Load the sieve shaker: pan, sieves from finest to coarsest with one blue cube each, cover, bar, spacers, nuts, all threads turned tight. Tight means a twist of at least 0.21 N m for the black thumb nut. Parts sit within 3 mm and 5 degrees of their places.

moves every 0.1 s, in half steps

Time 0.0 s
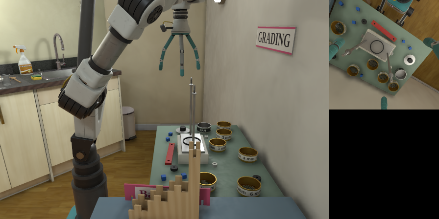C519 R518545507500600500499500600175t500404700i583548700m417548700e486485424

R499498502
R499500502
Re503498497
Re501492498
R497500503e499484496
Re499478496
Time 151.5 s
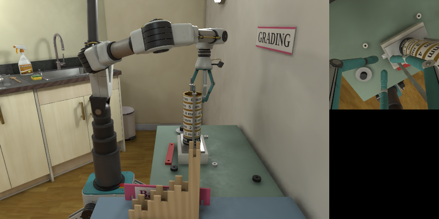C519 R545589531498599487413491452028t500480699i517510699m483510699e496509468

R446600583497532486500
R445598586497532486500
R443598586497530486500
R443598586499530486500t500497500i503501500m497502500e541530560
R444598584499530486500t500492500i508504500m492504500e541528566
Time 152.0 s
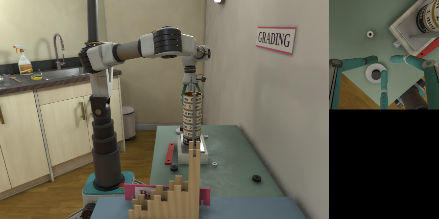C519 R535610549504599484404500473032t500478699i519511699m481511699e504515478

R446596581499530486500e541536568
R450586574499528486500t500495500e538536571
R456576564499524488500
R468554547500518490500
R477536532501512494500
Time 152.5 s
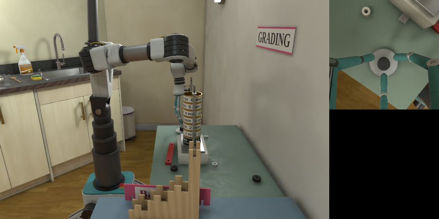C519 R526627562510598481401508490045t500471699i525514699m475514699e512522493

R488518517
R494508508
hold
hold
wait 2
R500504502500502500500
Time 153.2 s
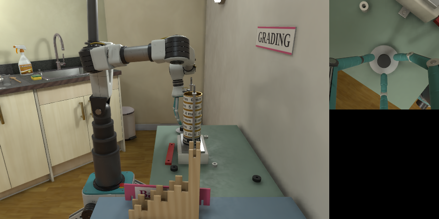C519 R525629564510598482401509492045t500471699i525514699m475514699e513523495

R500514500
R500530500
R498540500
R499540502
R499530502
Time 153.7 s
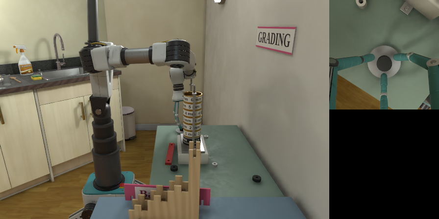C519 R526636563510598482401509493045t500471699i525514699m475514699e514527496

R499516502
hold
hold
Rt500503500i498499500m502500501
Rt500508500i493496500m507497501
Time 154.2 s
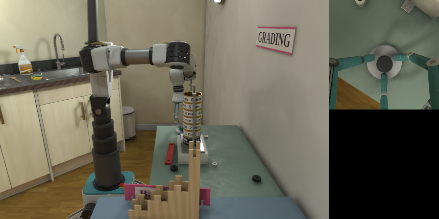C519 R526637564510598482401509493043t500473699i524514699m476514699e514529496

R498500500t500512500i490494500m510495500
Rt500507500i494497500m506496500
Rt500504498i493496497m507496497
Rt500511496i485491494m515491494
Rt500518493i476486490m523486490
Rt500519493i475486490m524486490
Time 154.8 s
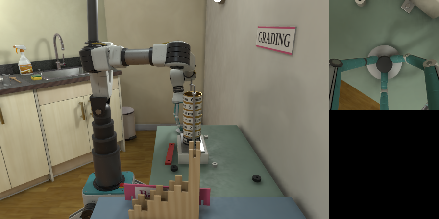C519 R526637563510598482401509493029t500480699i519510699m482511699e514529496

hold
hold
R499486502
R498472500i475486490
R493446489502494500500
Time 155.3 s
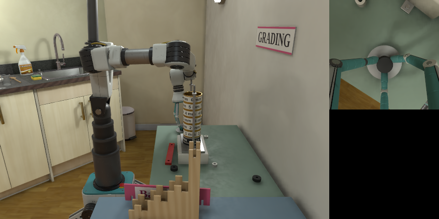C519 R526636563510598482401509493028t500481698i518511699m482511699e514528496

R490424476502488500500
R483402457502478501500e466440428
R480388443500472502500e455430416
R476380434500468502500e444428407
R473378430500466502500
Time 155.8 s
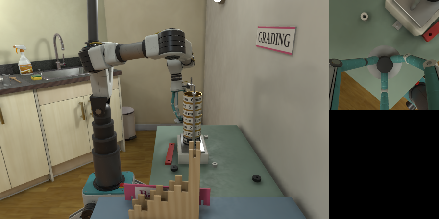C519 R523616554512598485403509478028t500481698i518511699m482511699e506515482

R473378430500464502500
R475376430500464502500
R475376430499466502500
R475378430498466500500e410464411
R475378430498466500500
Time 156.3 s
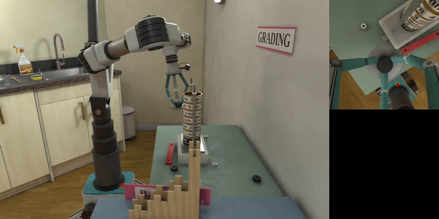C519 R518591539515598489412508454028t500481698i518511699m482511699e489506461

R476378428500466500500
R479382423500466500500
R484386417500464500500
R495398413498464499500
R507412410498464499500
